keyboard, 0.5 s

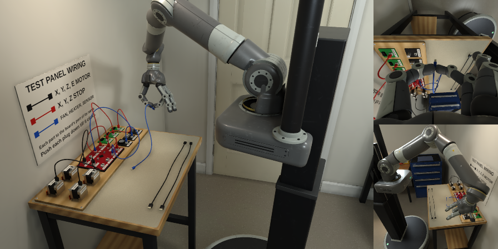R -164 562 1291, -2 95 -31, 96 -7 -28, 0, tips 0 -14 159, 30 94 176, 0 9 161, -30 95 176. Base. Camera 694, 0 45 89, 100 1 0

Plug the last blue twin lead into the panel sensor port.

> a72 f57 s25 k10 e1 j3
